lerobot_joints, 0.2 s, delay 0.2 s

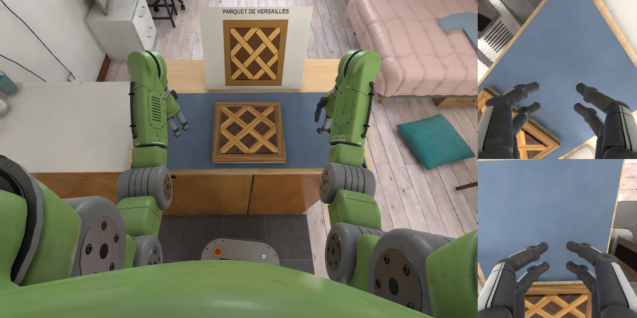R joints 7 14 38 59 123 144 -69, 573 -253 97, 0 1 -100, -99 -10 0, 28, tips 18 -22 146, 18 22 147, -18 22 146, -18 -22 147. L joints 11 -5 61 54 125 142 -15, 520 281 97, 0 0 -100, 63 77 0, 57, tips 18 36 146, 18 -36 146, -18 -36 146, -18 36 146. Torso joints 746. Base. Head 5 64. Camera 96 5 751, 43 4 -90, 9 -100 0
{"right_j1.pos": 6.5, "right_j2.pos": 14.1, "right_j3.pos": 38.2, "right_j4.pos": 58.8, "right_j5.pos": 123.1, "right_j6.pos": 144.3, "right_j7.pos": -69.5, "right_grip.pos": 22, "right_thumb_x.pos": 18.0, "right_thumb_y.pos": -21.8, "right_thumb_z.pos": 146.4, "right_index_x.pos": 18.4, "right_index_y.pos": 22.1, "right_index_z.pos": 147.0, "right_middle_x.pos": -18.4, "right_middle_y.pos": 21.8, "right_middle_z.pos": 146.3, "right_ring_x.pos": -18.4, "right_ring_y.pos": -21.8, "right_ring_z.pos": 146.5, "left_j1.pos": 10.7, "left_j2.pos": -4.7, "left_j3.pos": 60.7, "left_j4.pos": 53.8, "left_j5.pos": 124.6, "left_j6.pos": 141.8, "left_j7.pos": -15.4, "left_grip.pos": 45, "left_thumb_x.pos": 18.3, "left_thumb_y.pos": 36.4, "left_thumb_z.pos": 146.5, "left_index_x.pos": 18.4, "left_index_y.pos": -36.3, "left_index_z.pos": 146.3, "left_middle_x.pos": -18.4, "left_middle_y.pos": -36.0, "left_middle_z.pos": 146.3, "left_ring_x.pos": -18.4, "left_ring_y.pos": 36.2, "left_ring_z.pos": 146.3, "t1.pos": 746.0, "forward.pos": 0.0, "left.pos": 0.0, "turn_left.pos": 0.0, "pan.pos": 5.4, "tilt.pos": 64.3}

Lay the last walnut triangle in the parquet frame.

{"right_j1.pos": 6.9, "right_j2.pos": 14.6, "right_j3.pos": 37.7, "right_j4.pos": 58.5, "right_j5.pos": 123.4, "right_j6.pos": 143.7, "right_j7.pos": -69.4, "right_grip.pos": 22, "right_thumb_x.pos": 18.0, "right_thumb_y.pos": -21.9, "right_thumb_z.pos": 146.4, "right_index_x.pos": 18.4, "right_index_y.pos": 22.2, "right_index_z.pos": 146.9, "right_middle_x.pos": -18.4, "right_middle_y.pos": 21.9, "right_middle_z.pos": 146.2, "right_ring_x.pos": -18.4, "right_ring_y.pos": -21.7, "right_ring_z.pos": 146.4, "left_j1.pos": 10.7, "left_j2.pos": -4.6, "left_j3.pos": 60.7, "left_j4.pos": 53.7, "left_j5.pos": 124.5, "left_j6.pos": 141.8, "left_j7.pos": -15.4, "left_grip.pos": 45, "left_thumb_x.pos": 18.3, "left_thumb_y.pos": 37.0, "left_thumb_z.pos": 146.5, "left_index_x.pos": 18.4, "left_index_y.pos": -36.0, "left_index_z.pos": 146.3, "left_middle_x.pos": -18.4, "left_middle_y.pos": -36.3, "left_middle_z.pos": 146.4, "left_ring_x.pos": -18.4, "left_ring_y.pos": 36.0, "left_ring_z.pos": 146.4, "t1.pos": 746.0, "forward.pos": 0.1, "left.pos": 0.0, "turn_left.pos": 0.0, "pan.pos": 5.4, "tilt.pos": 64.3}
